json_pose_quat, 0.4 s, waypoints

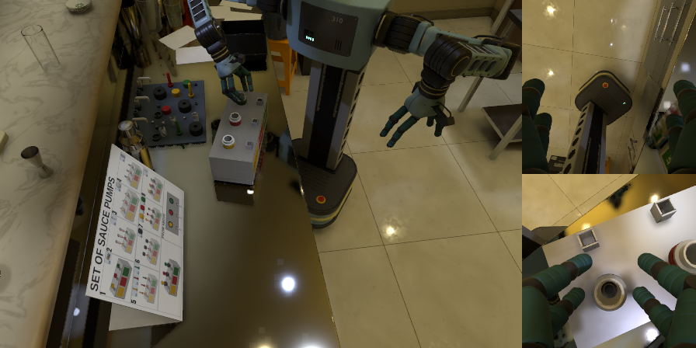R 353 -180 176, 1 57 -82, 100 -1 0, 40, tips 19 -23 131, 19 34 131, -19 32 131, -19 -32 131. L 422 379 337, 0 0 -100, 73 -69 0, 112, tips 19 66 131, 19 -66 131, -19 -66 131, -19 66 131. Base. Camera 1162 379 1000, -52 -31 -80, -51 86 0
{"right": {"position": [0.353, -0.180, 0.176], "rotation": [0.208, -0.680, -0.671, -0.213], "gripper": 0.040, "thumb": [0.019, -0.023, 0.131], "index": [0.019, 0.034, 0.131], "middle": [-0.019, 0.032, 0.131], "ring": [-0.019, -0.032, 0.131]}, "left": {"position": [0.422, 0.379, 0.337], "rotation": [0.000, -0.919, -0.395, 0.003], "gripper": 0.112, "thumb": [0.019, 0.066, 0.131], "index": [0.019, -0.066, 0.131], "middle": [-0.019, -0.066, 0.131], "ring": [-0.019, 0.066, 0.131]}, "base": [0.000, 0.000, 0.000]}

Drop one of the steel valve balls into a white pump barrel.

{"right": {"position": [0.353, -0.180, 0.201], "index": [0.019, 0.033, 0.131], "middle": [-0.019, 0.031, 0.131]}, "left": {"position": [0.422, 0.379, 0.338]}}
